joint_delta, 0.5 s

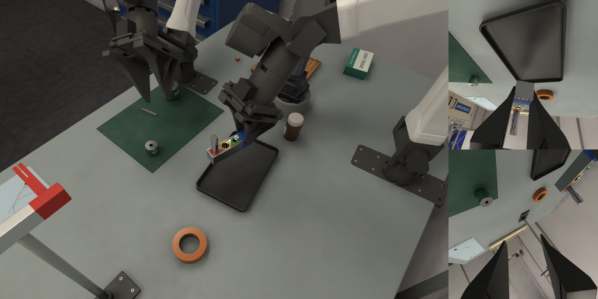R joints 13 -50 145 30 73 19, 274 -184 147, 69 47 -55, -24 87 43, 50. L joints 68 0 113 41 113 38, 228 -3 94, 51 -22 -83, 41 91 1, 24. Camera 582 162 559, -52 -32 -80, -54 84 2

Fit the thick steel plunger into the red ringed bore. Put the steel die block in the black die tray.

L543570460602575744490
